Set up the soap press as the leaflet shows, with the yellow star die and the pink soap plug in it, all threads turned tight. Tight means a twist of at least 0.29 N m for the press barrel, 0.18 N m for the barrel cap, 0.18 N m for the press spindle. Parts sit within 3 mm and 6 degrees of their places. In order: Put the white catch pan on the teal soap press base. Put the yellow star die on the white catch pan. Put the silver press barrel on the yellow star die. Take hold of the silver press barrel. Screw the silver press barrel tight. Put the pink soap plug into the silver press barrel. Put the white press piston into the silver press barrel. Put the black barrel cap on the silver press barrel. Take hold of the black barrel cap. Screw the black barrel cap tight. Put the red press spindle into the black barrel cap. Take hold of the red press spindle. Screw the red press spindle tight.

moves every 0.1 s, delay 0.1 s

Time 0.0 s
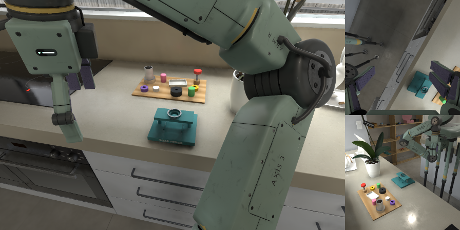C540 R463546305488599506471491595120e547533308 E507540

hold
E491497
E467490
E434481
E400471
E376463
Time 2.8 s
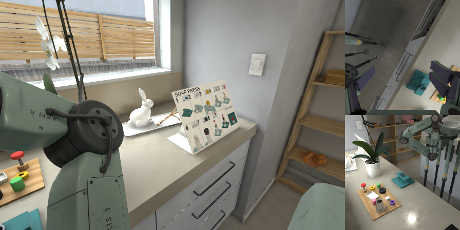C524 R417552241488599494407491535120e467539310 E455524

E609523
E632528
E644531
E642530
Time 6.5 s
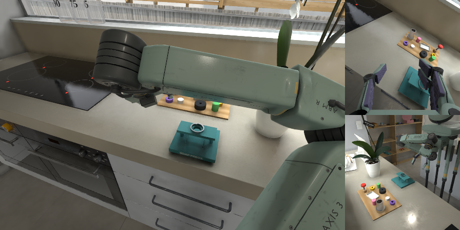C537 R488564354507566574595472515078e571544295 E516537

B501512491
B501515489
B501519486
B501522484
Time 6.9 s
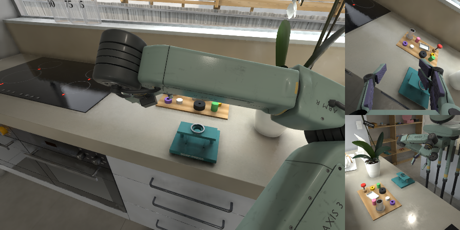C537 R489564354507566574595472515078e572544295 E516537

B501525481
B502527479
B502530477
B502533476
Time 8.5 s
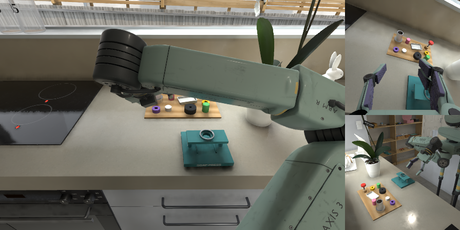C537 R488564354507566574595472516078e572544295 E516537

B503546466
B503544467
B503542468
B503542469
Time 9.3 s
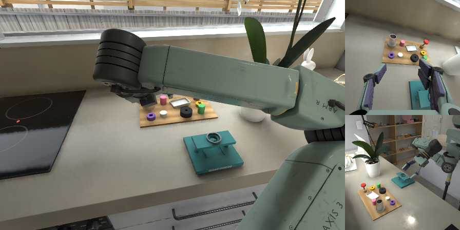C537 R488564354507566574595472515078e572544295 E516537

B502531477
B502529478
B501526481
B501523483
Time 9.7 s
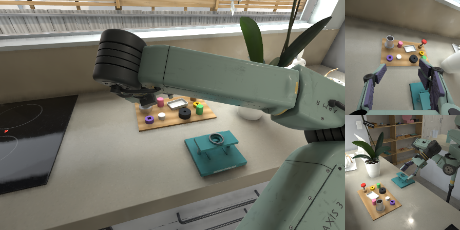C537 R489564354507566574595472516078e572544295 E516537

B501520485
B501516488
B500512491
B500509493
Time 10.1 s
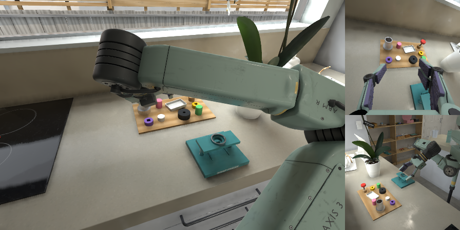C537 R489564354507566574595472515078e572544295 E516537

B500506495
hold
hold
hold
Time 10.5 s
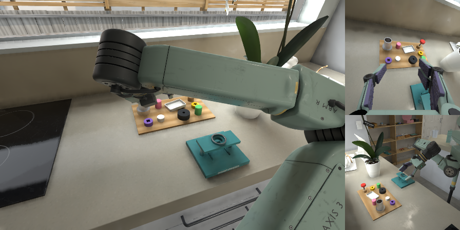C537 R489564354508566574595472515078e571544295 E516537

R501500508500505501500
R501501517500511503500
R502507528501518505500
R503514537502524506500
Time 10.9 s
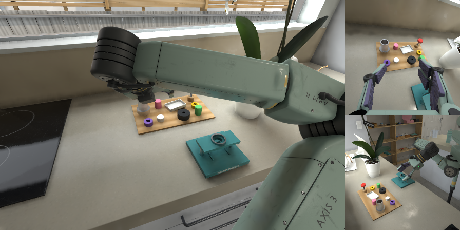C537 R489565359513567573597475505078e569542296 E516537

R504519543504528506500
R504521545506530505500
R504523544505529505500e463505532
R504525543503529507500
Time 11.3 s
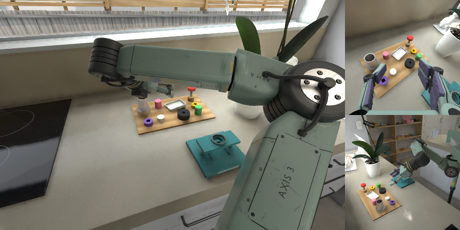C537 R491573377537565566592484465078e555538306 E516537

R503527543500529510500
R502527541497528513500
R502527537494525515500
R502526531493521516500
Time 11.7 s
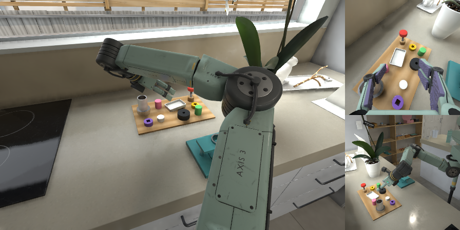C537 R492584395550574545571495430078e540545319 E516537

R501524523494516514500
R500519515496511510500
R500511507498505506500
hold
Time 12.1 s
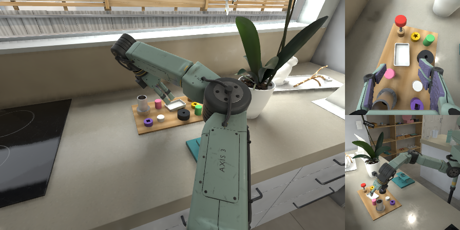C537 R492593403544585528555499416078e532554326 E516537

R500500500
hold
R501502501
R506512505
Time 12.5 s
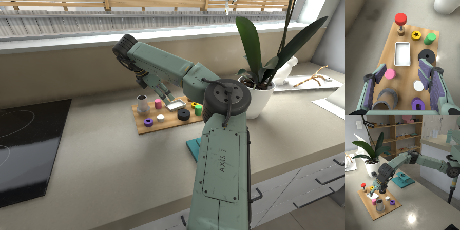C537 R492593404543586528555500416078e532555326 E516537

R511523508
R513528509
R511524508
R508518505
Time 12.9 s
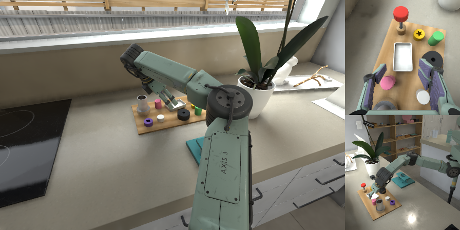C537 R496602407543586528555500416078e534558327 E516537

R506513504
R503507502
hold
hold
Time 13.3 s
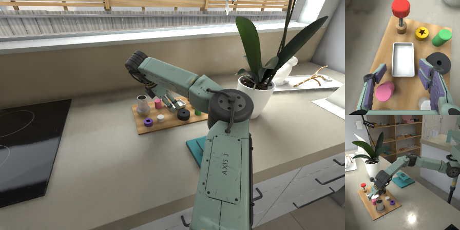C537 R498607408543586528555500416078e536561327 E516537

R500500500500500500460
R500500500500500500460
R500500500500500500460
R500500500500500500460
R500500500500500500460
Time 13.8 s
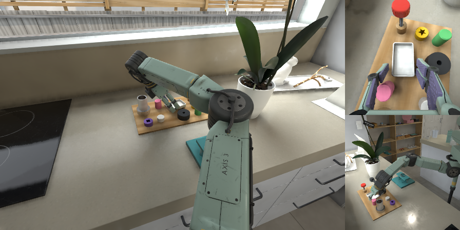C537 R499607408543586528555500416063e536561327 E516537

R500500500500500500460
R500500500500500500490
R500500500500500500490
R500500500500500500490
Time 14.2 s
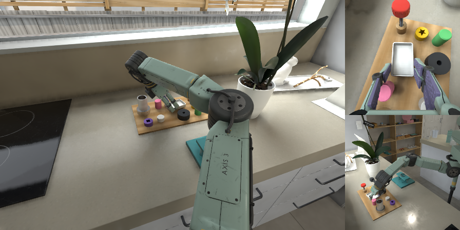C537 R499607408543586528555500416055e536561327 E516537

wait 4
R501489498500499500500
R503477495500498500500
R509468484500494500500
R516468472500489500500
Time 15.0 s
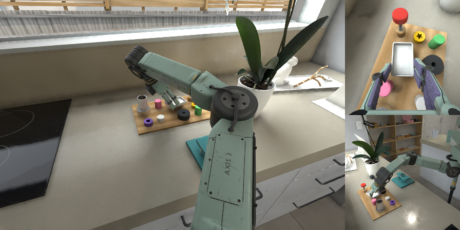C537 R499601407543586529557500418055e537559326 E516537

R523470460500484500500
R527473452499481500500e558489460
R529477447499480500500
R530482447498480500500
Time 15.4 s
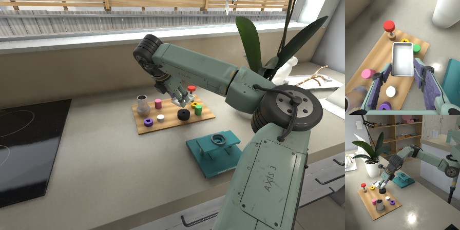C537 R509588389534585540575501434055e556552314 E516537

R530486447498479500500
R530488445498478500500
R531489444499478500500e546521441
R530492445499479500500e540529442
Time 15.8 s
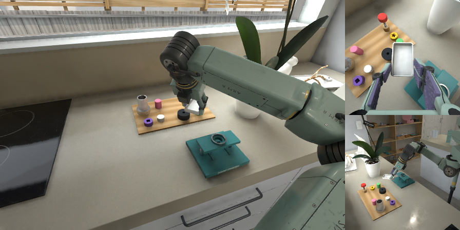C537 R522582366520585548592500461055e579553291 E516537

R530495445499479500500e535528435
R530497445498478500500e528523427
R530500445498478500500e521531429
R530503445499478501500e514546436
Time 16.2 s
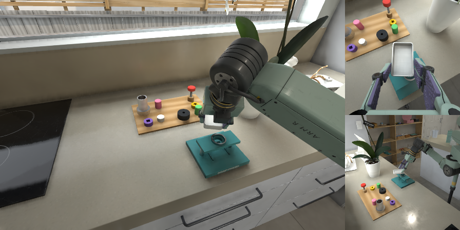C537 R535580343505585552600500491055e594564263 E516537

R530508445499478501500
R530514446499479500500e499548435
R526521452499482500500e492543439
R521527460499485500500e487540447
